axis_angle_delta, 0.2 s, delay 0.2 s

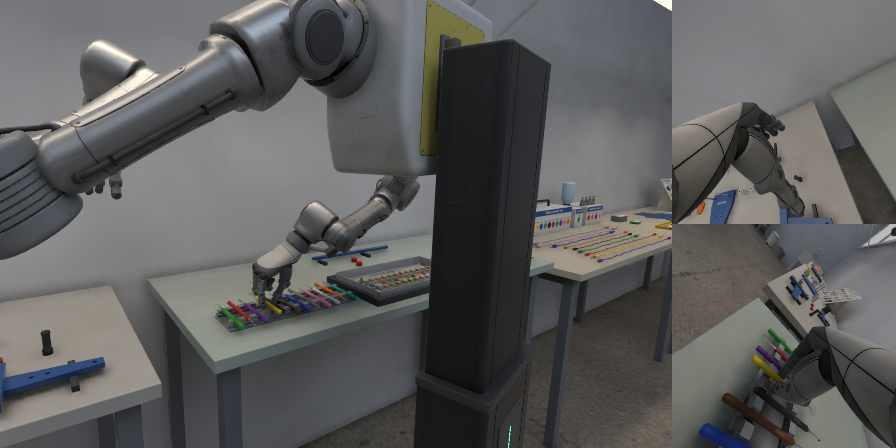R 385 38 890, 24 -2 -97, 25 97 5, 0, tips 17 39 134, 17 61 136, 7 48 74, -11 45 65. L 501 338 1174, 0 0 -100, -100 0 0, 104, tips 9 10 133, 25 -112 135, 6 -113 135, -11 -113 131. Base. Camera -341 658 1261, 63 -75 -18, -77 -64 2

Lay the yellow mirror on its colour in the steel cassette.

right position: -1.5 -6.0 3.5; rotation: -0.19 0.01 -0.98 0.5; thumb: 0.1 0.5 -0.1; index: 0.1 -0.5 -0.1; middle: 0.0 0.0 -0.1; ring: 0.0 0.0 0.0
left position: 0.0 0.0 0.0; rotation: 0.73 -0.63 -0.27 0.1
base: 0.0 0.0 0.0
